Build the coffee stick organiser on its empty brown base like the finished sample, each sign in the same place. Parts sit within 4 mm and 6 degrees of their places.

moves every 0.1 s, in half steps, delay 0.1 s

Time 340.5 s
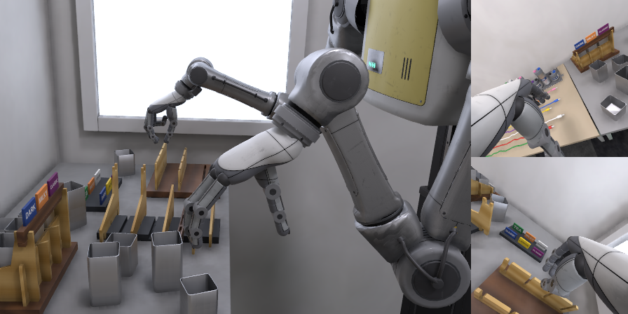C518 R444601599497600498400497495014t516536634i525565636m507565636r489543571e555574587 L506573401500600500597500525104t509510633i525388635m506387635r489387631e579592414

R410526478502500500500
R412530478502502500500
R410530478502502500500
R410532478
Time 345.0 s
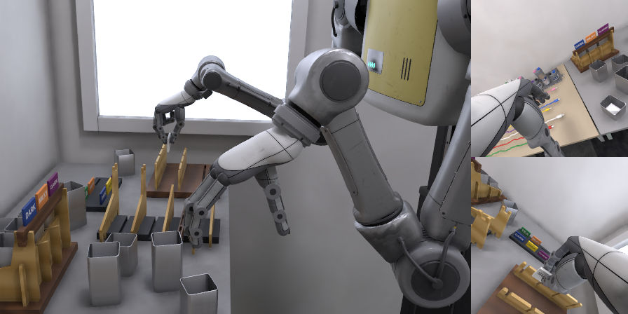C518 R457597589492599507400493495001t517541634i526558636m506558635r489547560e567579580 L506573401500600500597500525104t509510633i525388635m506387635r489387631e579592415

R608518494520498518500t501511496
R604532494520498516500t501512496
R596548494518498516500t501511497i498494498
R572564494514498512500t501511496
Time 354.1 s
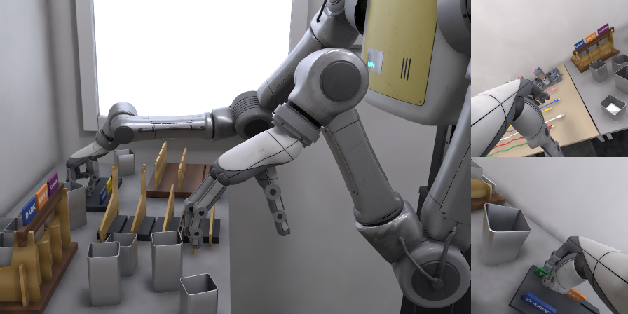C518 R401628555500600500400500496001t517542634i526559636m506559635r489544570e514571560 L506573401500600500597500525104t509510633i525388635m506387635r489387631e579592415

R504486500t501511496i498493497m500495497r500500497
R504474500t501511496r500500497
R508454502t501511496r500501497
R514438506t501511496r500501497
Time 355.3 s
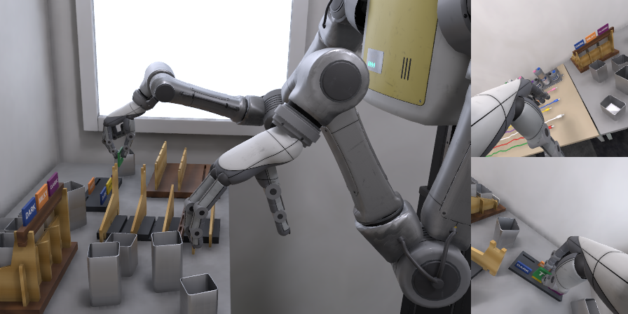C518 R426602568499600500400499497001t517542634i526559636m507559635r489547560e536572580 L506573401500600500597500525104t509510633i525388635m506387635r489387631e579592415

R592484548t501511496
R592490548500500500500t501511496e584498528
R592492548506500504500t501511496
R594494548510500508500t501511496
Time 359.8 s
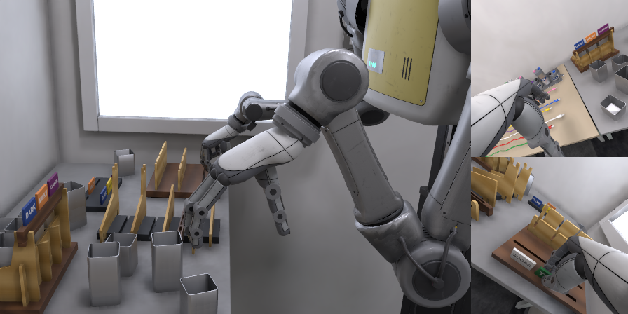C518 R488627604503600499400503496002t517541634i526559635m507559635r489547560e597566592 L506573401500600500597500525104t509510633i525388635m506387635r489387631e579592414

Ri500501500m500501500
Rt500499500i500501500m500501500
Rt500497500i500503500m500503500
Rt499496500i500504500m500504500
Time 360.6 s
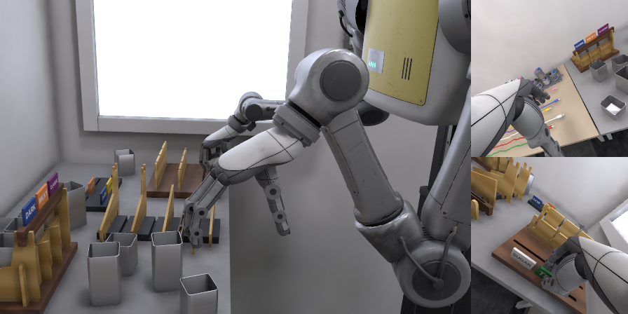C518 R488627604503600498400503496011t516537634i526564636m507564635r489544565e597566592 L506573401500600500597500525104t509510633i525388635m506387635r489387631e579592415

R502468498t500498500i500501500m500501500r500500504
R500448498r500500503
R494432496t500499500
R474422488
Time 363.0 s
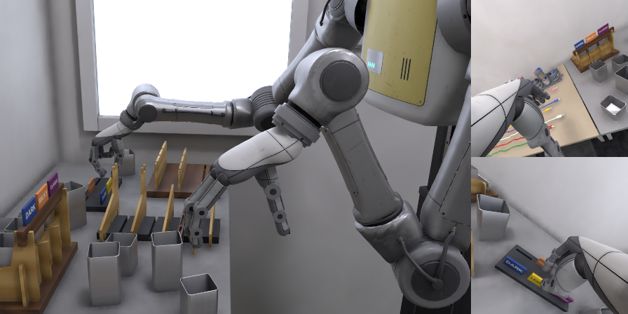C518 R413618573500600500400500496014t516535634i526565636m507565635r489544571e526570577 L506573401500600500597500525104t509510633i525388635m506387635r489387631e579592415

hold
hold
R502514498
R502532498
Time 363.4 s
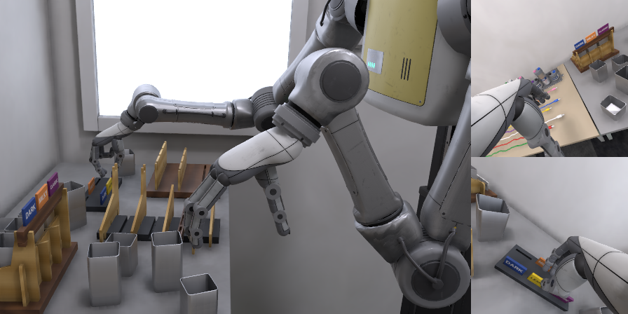C518 R413619573499600500400499497014t516535634i526565636m507565635r489544571e527570577 L506573401500600500597500525104t509510633i525388635m506387635r489387631e579592415

R502538498
R502532498t500501500i500497500m500499500
R504520500t501505500i500494500m500496500
R504508500
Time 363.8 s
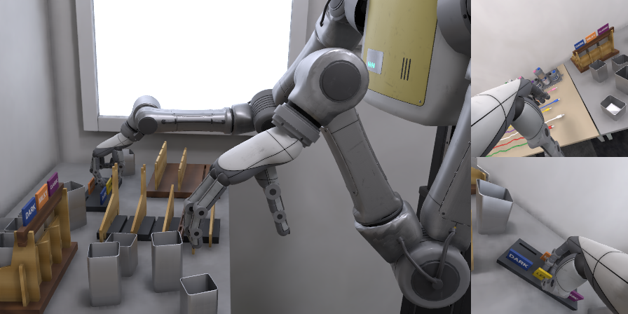C518 R413627573499600500400499497012t516536634i526564636m507565635r489544571e527572574 L506573401500600500597500525104t509510633i525388635m506387635r489387631e579592415

R502502498t501504500i500494499m500496500
Rt501504500i500494499m500496500
Rt500500501i500499500m500496500
Rt500499500i499500500m500496500
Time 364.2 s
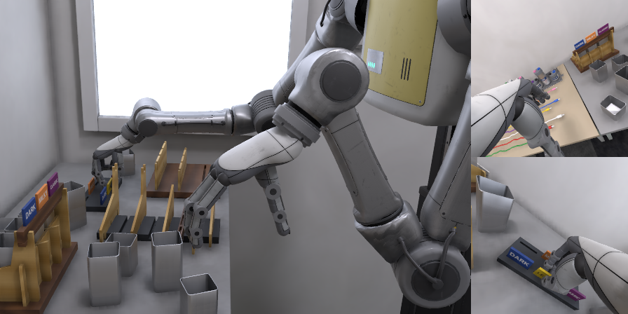C518 R413628573499600500400499497003t517540635i527558636m507560635r489544571e527572574 L506573401500600500597500525104t509510633i525388635m506387635r489387631e579592415

Rt500503499i499498500m500500499
Rt501508498i499496499m500499499r500500499
Rt501512496i499494498m500497498r500500497
R504494500t501513496i498493497m499495498
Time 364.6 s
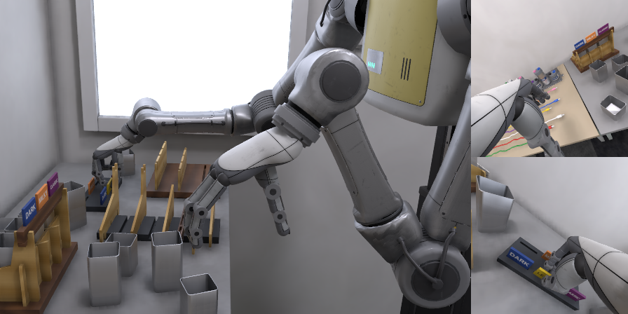C518 R413628573499600500400499497002t517541635i526558636m507559635r489544571e527572574 L506573401500600500597500525104t509510633i525388635m506387635r489387631e579592415

R504486498t501512496r500500497
R502474498t501511496r500500497
R504454500t501512496m500495498r500500497
R508434504t501511496r500500497
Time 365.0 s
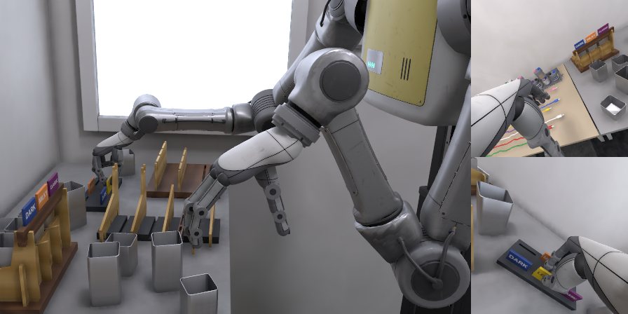C518 R414624573499600500400499497001t517541634i525558636m506559635r489544567e527572574 L506573401500600500597500525104t509510633i525388635m506387635r489387631e579592415

R522420512t500511496r500501497
R540416524t500511497r500501497
R560426536t500512497r500501497
R576442544t500512497
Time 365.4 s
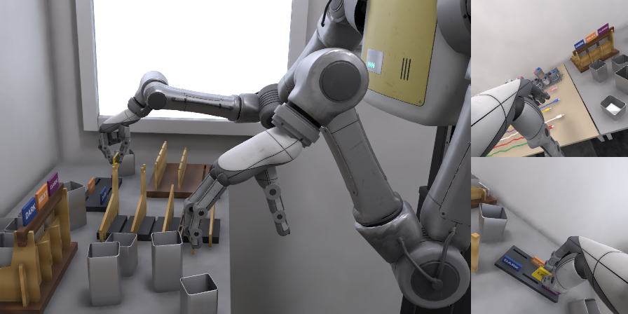C518 R420607577498600500400498497001t517541634i525558636m507558635r489545563e531569582 L506573401500600500597500525104t509510633i525388635m506387635r489387631e579592415

R584458550t500512496r500501498
R586468552t500512496
R588478554t500511496r500501499
R590486554500500498500t500511496
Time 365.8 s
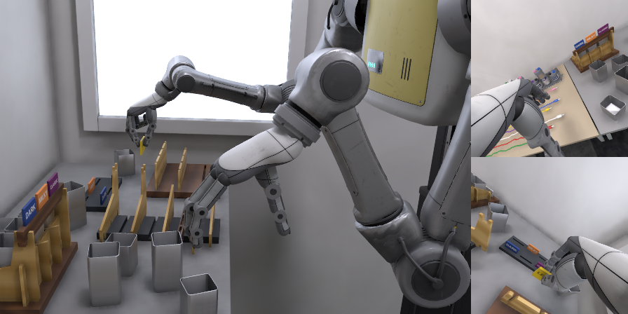C518 R437599588498600500400498497001t517542635i525558636m507559635r489546560e547567593 L506573401500600500597500525104t509510633i525388635m506387635r489387631e579592415

R592490554504498500500t500511496
R594494554508498504500t500511496
R594500552512498512500t499511496e606498502
R594506552518498516500t499511497
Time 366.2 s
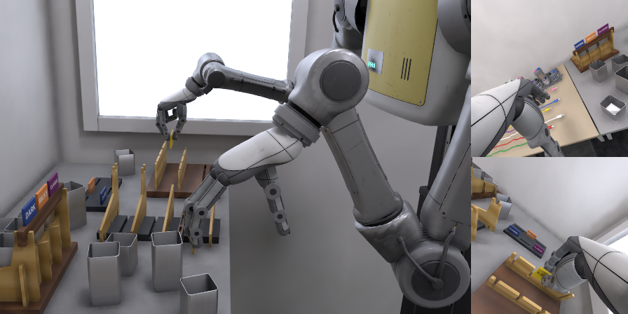C518 R457597600495600504400495496001t517541634i525558636m507558635r489546560e568563600 L506573401500600500597500525104t509510633i525388635m506387635r489387631e579592415

R592512550522498518500t499511497
R592518550522498518500t499511496
R588530548520498518500t499512496i499493498
R582544546518498516500t499511496
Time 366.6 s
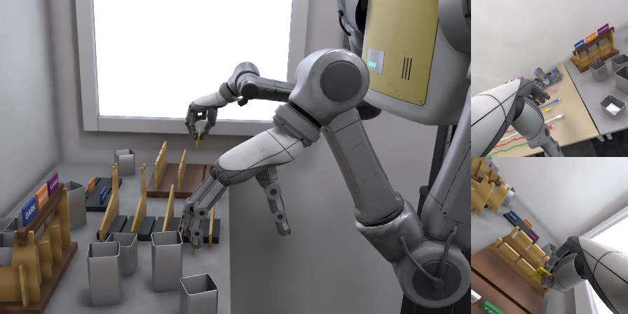C518 R476601613481596519402482493001t517541635i525558636m507558635r489546560e593563596 L506573400500600500597500525104t509510633i525388635m506387635r489387631e579592414

R568558538516498514500t499511496
R552568526512498510500t499511496
R530562514506500506500t499512496
R512548506504500502500t499512496
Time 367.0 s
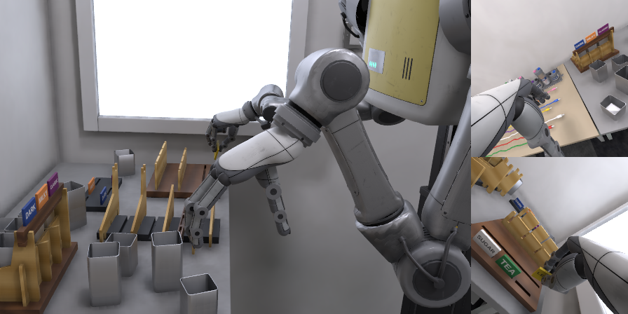C518 R489614621472592528404474489001t517541634i526558636m507558635r489546560e610564588 L506573401500600500597500525104t509510633i525388635m506387635r489387631e579592414

R504526500t499512496
R502506498500500500500t499511496
Rt499511497
Rt498511497
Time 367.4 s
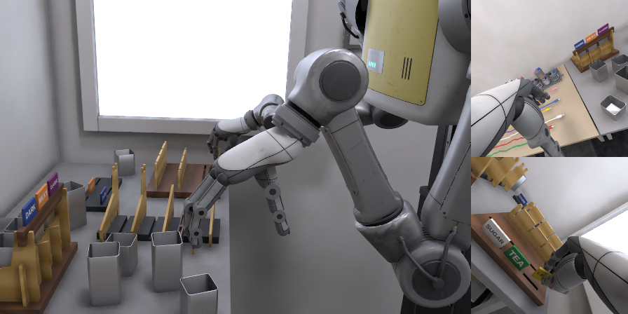C518 R489619621472591529404474489001t517541634i526558636m507558635r489546560e610566585 L506573401500600500597500525104t509510633i525388635m506387635r489387631e579592415

Rt498512497
Rt498512496i499494498
Rt498512496
Rt498511496
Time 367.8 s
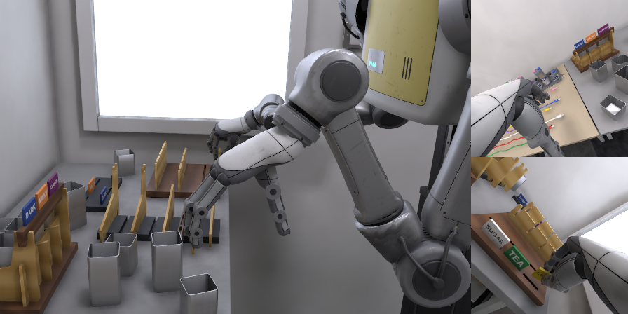C518 R489619621472591529404474489001t517541635i527558636m507559635r489546560e610566585 L506573401500600500597500525104t509510633i525388635m506387635r489387631e579592415

Rt498511496
Rt498511496
Rt498511496
Rt498511496
R500500500500502500500t498511496
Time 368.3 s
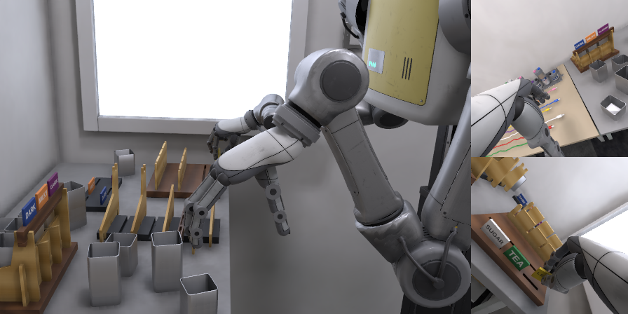C518 R489618621472591529404474489001t517541635i527557636m507559635r489546560e610566585 L506573401500600500597500525104t509510633i525388635m506387635r489387631e579592414

R498508500498504502500t498511496
R500514498496504502500t498511496
R502516498498504502500t498511497
R502512498t498511497
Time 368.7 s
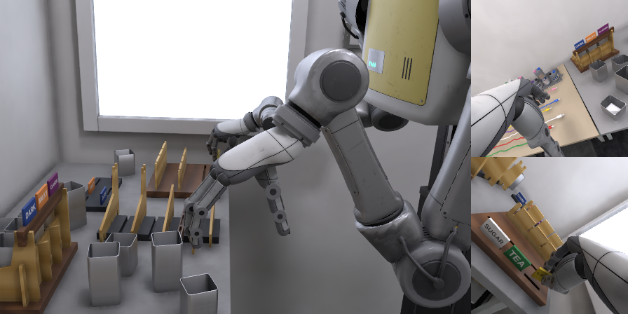C518 R489620621472592528404473491001t517541634i527557636m507559635r489546560e609568584 L506573401500600500597500525104t509510633i525388635m506387635r489387631e579592414

R504506496t498512497
R504502494500500498500t498512496
R504502494500502494500t498511496
R500502494498504486500t498511496
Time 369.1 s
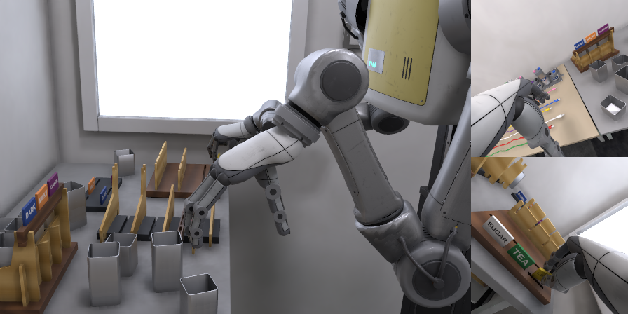C518 R489622621472592528404473492001t517541635i527557636m507558635r489546560e609569582 L506573401500600500597500525104t509510633i525388635m506387635r489387631e579592415

R494504496492506478500t498512496
R488502498486508472500t498512496e456494534
R488500500480508468500t498512496e448486548
R490500502476504474500t498512496e456476552
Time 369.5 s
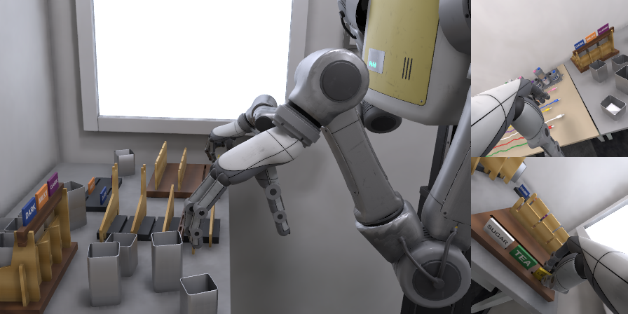C518 R488624620487596524401488498001t517541635i527557636m507558635r489546560e603569586 L506573401500600500597500525104t509510633i525388635m506387635r489387631e579591415

R496502506472502488500t498512496
R502502508474500498500t498512496
R502504508480500500500t498511496i498494497
R502504504488500500500t498511496
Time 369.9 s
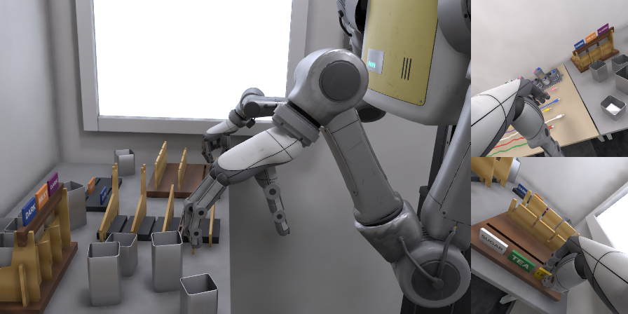C518 R487625620499600505400499500001t517541635i527557636m507558635r489546560e596564595 L506573401500600500597500525104t509510633i525388635m506387635r489387631e579592415

R502504502t498511496
R502502500t498511496
Rt498511496
Rt498511496
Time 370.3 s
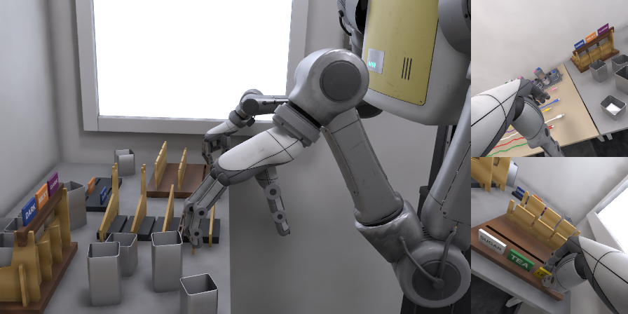C518 R487626621500600500400500500001t517541634i526557635m507558635r489546560e595562597 L506573400500600500597500525104t509510633i525388635m506387635r489387631e579592414

Rt498511497
Rt498511497
Rt498511497m500496498
Rt498509498i498496499m500497499
Rt499503499i499498499m500499499
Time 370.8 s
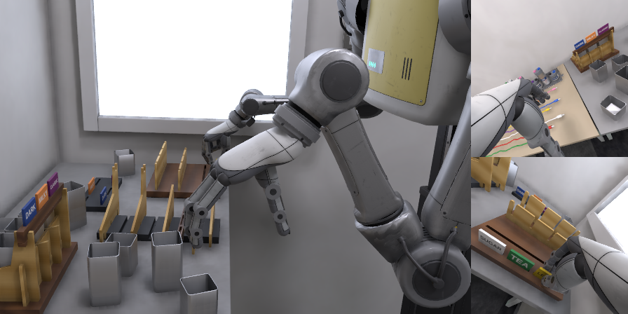C518 R487626621500600500400500500001t517541635i526557635m507558635r489546560e595562597 L506573400500600500597500525104t509510633i525388635m506387635r489387631e579592414

Rt500499500i501500500m499500500
Ri501500500m500501500
Rt500499500i500501500m500501500
Ri499501500m500502500
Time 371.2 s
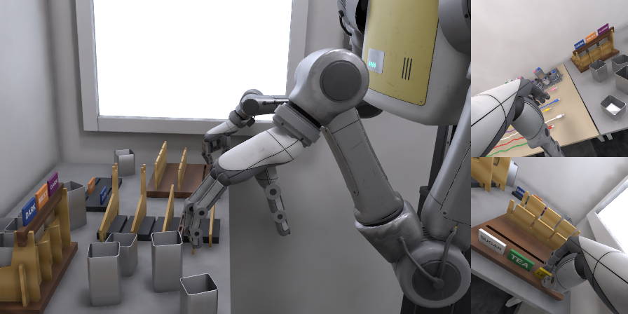C518 R487627621500600500400500500003t517539635i527558636m506559635r489546560e595562597 L506573401500600500597500525104t509510633i525388635m506387635r489387631e579592414

Rt500497500i500504500m500503500
Rt499496499m500504500
Rt500498499i500505499r500499503
Ri499503500m500502500r500498506
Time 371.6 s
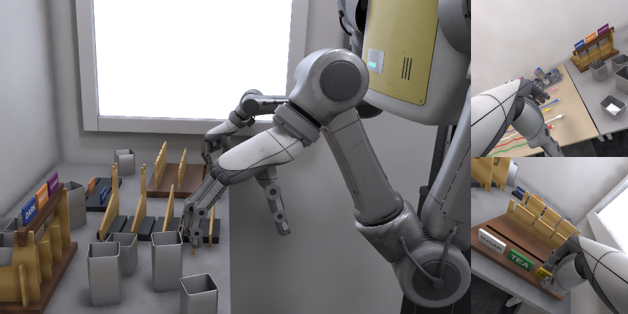C518 R487627621500600500400500500009t516537635i527562636m507562635r489546560e595562597 L506573401500600500597500525104t509510633i525388635m506387635r489387631e579592414

R502496500i499502500r500497507
R502484498r500499506
R502466498t500499500i500502500m500502500r500500505
R502446492r500500503
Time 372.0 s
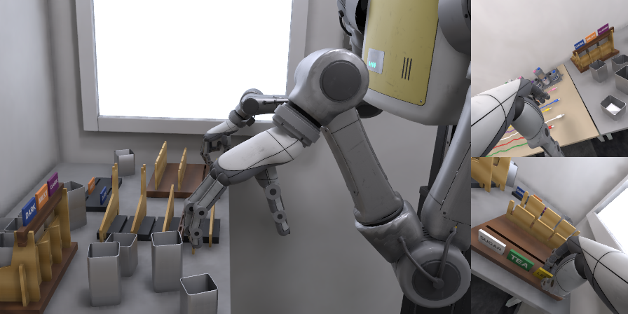C518 R487625621500600500400500501012t516536634i526565635m507564635r489543568e595562597 L506573401500600500597500525104t509510633i525388635m506387635r489387631e579592414

R500432482i500501500r500500502
R498432454
R496442426
R494458408
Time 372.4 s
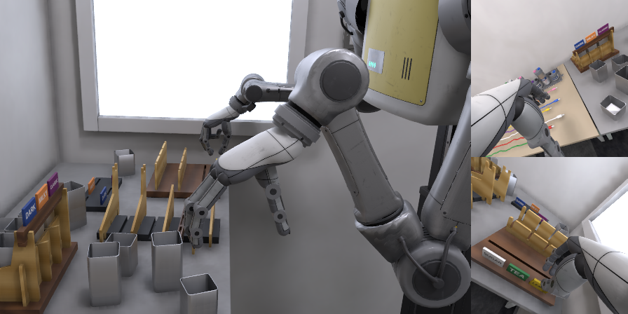C518 R487613616500600500400500500015t516535634i526566635m507566635r489544571e598559599 L506573401500600500597500525104t509510633i525388635m506387635r489387631e579592414

R494474400
R494486396
R496492396
R496494396e484542456
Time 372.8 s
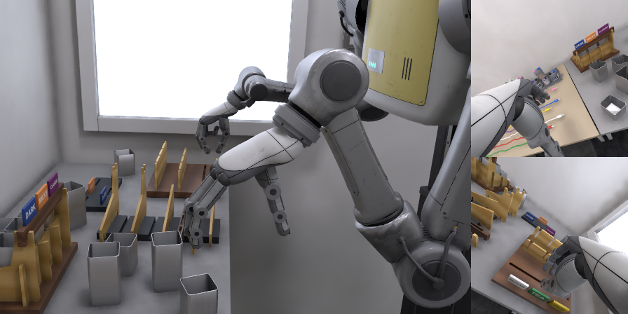C518 R486606595499600500400499501015t516535634i526566635m507566635r489544571e598565593 L506573400500600500597500525104t509510633i525388635m506387635r489387631e579592414

R494496396e480544454
R494496396e476542454
R494496396e474540452
R494496396500498500500e472540448
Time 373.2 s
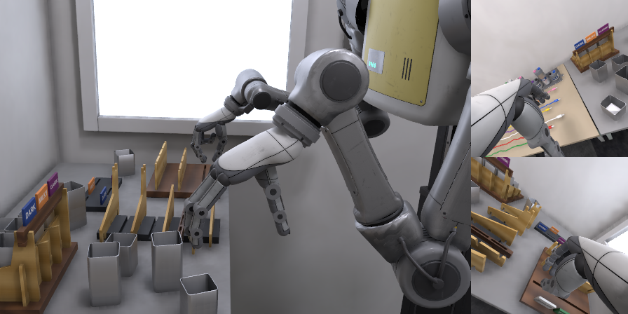C518 R485606572500600500400500501015t516535634i526566635m507566635r489544571e595574583 L506573400500600500597500525104t509510633i525388635m506387635r489387631e578592414

R494496396e468538444
R496496396
R496496394
R494500396
